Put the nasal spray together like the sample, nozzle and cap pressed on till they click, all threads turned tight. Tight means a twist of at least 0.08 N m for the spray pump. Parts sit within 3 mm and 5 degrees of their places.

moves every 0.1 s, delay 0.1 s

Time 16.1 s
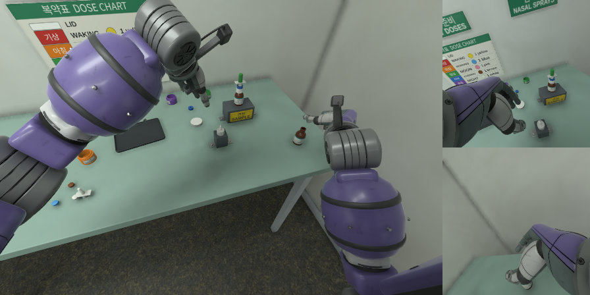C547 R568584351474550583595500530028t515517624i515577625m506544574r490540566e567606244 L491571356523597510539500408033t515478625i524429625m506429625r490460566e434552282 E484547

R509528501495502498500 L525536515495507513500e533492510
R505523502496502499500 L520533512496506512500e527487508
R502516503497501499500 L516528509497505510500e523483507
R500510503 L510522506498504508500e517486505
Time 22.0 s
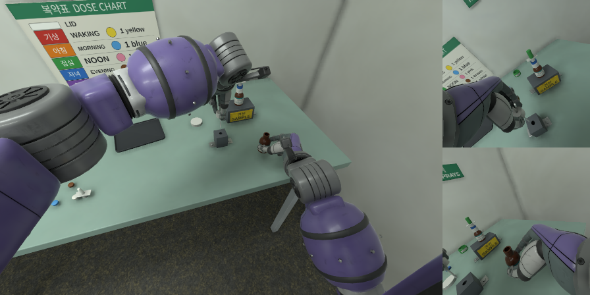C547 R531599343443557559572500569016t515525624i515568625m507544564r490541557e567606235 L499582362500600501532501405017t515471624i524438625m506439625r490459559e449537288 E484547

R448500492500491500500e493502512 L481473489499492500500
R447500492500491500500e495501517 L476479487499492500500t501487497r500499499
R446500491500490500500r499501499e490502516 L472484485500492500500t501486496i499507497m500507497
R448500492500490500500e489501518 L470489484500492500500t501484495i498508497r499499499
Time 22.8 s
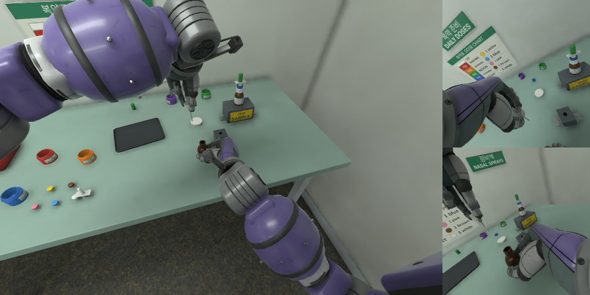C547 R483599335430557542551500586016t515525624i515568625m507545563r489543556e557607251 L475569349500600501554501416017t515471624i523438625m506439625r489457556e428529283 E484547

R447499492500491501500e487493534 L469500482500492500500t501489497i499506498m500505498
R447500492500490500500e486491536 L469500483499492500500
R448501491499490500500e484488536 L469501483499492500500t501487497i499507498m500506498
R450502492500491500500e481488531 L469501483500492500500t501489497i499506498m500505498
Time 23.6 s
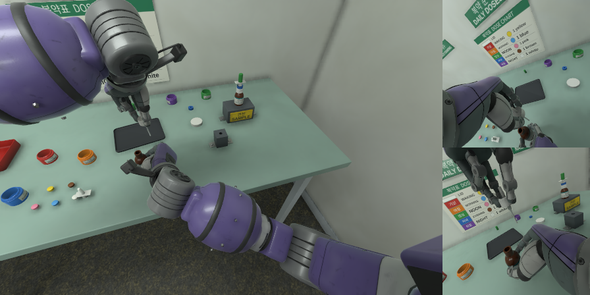C547 R442602328422557524529499596016t515525624i515568625m507545563r489543556e541600271 L449570335500600501572501431017t515471624i523438625m506439625r489457556e407528272 E484547

R481515497500495500500 L474509486500493501500e482503485
R490514498 L477512488500494501500
R497511499500498500500 L481513489500494500500
R500508500 L485516491499495500500
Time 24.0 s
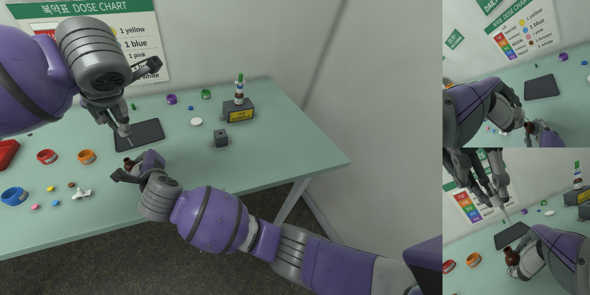C547 R436607327420557521525499597016t515525624i515568625m507545563r489543556e538600271 L440574330499600501578501437017t515471624i523438625m506439625r489457556e402530267 E484547

R500504500 L489516494499495500500
R500502500 L493517496500496500500
L495515498500496500500
L498512499
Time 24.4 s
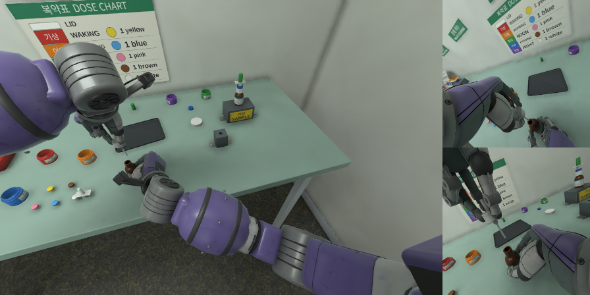C547 R436609327420557520524500597016t515525624i515568625m507545563r489543556e538600270 L436581327500600501582501443017t515471624i523438625m506439625r489457556e399534264 E484547

L499508500500498500500
L500505500
R500500500 L500504500
hold
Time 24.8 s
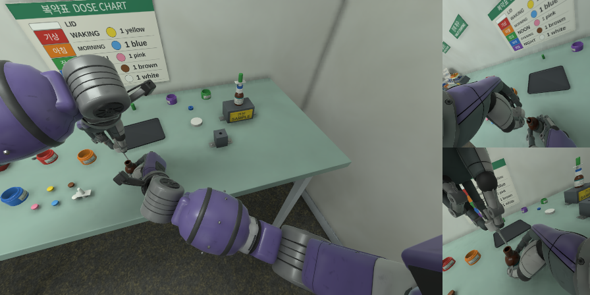C547 R436609327420557520524499597016t515525624i515568625m507545563r489543556e538600270 L436584327500600501583501445017t515471624i523438625m506439625r489457556e399536264 E484547

Lt500488497
R500500500
hold
hold
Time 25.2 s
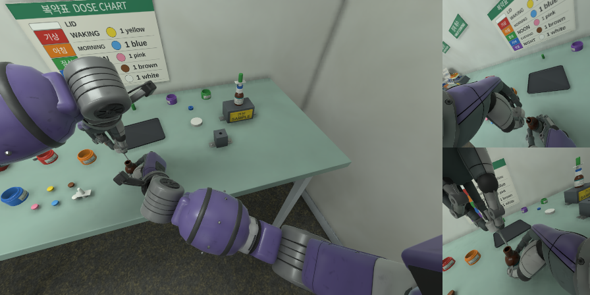C547 R436609327420557520524499597016t515525624i515568625m507545563r489543556e538600270 L436584327500600501583501444017t514471624i523438625m506439625r489457556e399536264 E484547

L499503500500500502500
L498505500501500504500
Rt503516495 L498505500
L499504500500500502500
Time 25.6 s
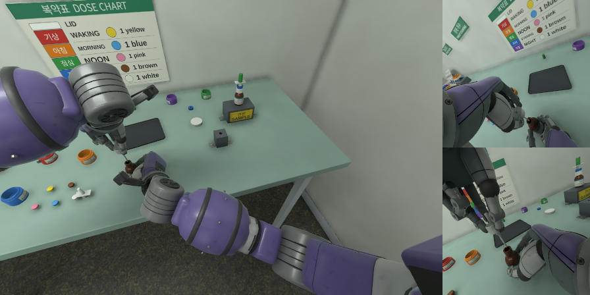C547 R436609327420557520524499597016t515525624i515568625m507545563r489543556e538600270 L435585327496600501583504444017t514471624i523438625m506439625r489457556e399536264 E484547

L500508500
L500512500e500502500
L500517500
L500520500
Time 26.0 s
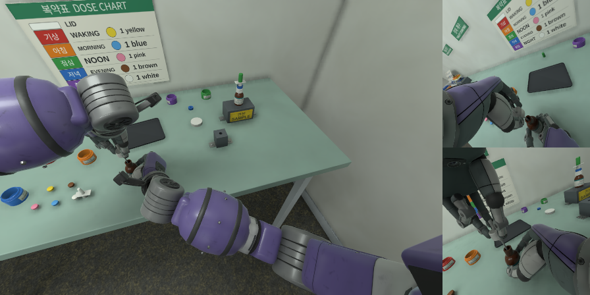C547 R436609327420557520524499597016t517526624i515569625m507545563r489543556e538600270 L435590327495600501583505445017t514471624i523438625m506439625r489457556e400538265 E484547

L500521500
L500519500
L500514500
L500510500
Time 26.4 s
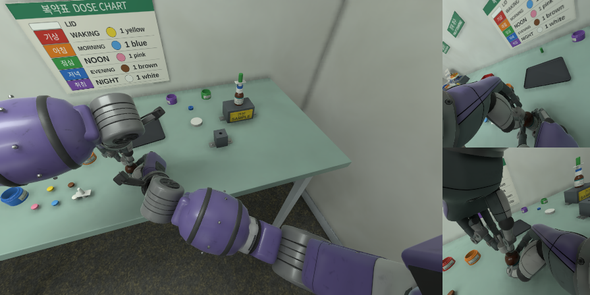C547 R436609327420557520524499597016t517526624i515569625m507545563r489543556e538600270 L435598327495600501583505445017t514471624i523439625m506439625r489457556e400541265 E484547

L500506500t501487497m500506498
Rt500516496i502483495 Lt502486496m500507497
Lt503484495i499507498m500508496
Lt503483495
Lm500508497
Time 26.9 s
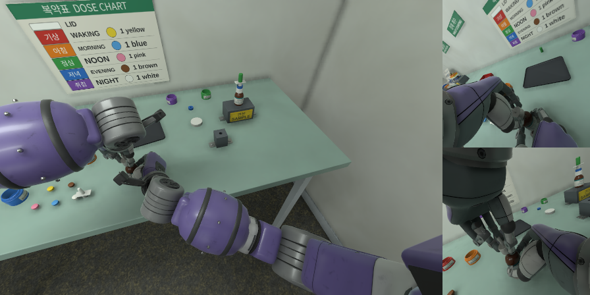C547 R436610327420557520524499597016t516526624i514569625m507545563r489543556e538600270 L435598328495600502583505445016t513471624i523439625m506439624r489457556e400542265 E484547

L500502500
L500499500
L502498500498500503500
L503497501496500506500
L502497501496500505500
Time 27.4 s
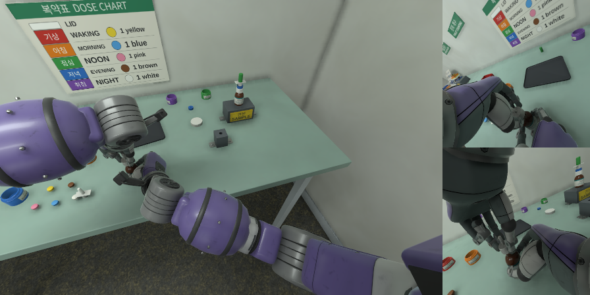C547 R436609327420557520524500597016t516526624i515568625m507545563r489543556e538600270 L435598327491600499583507444017t514471624i524439625m506439625r489457556e402542267 E484547

Lt502489498i499505499m500506498
hold
L500500500t502489497
hold
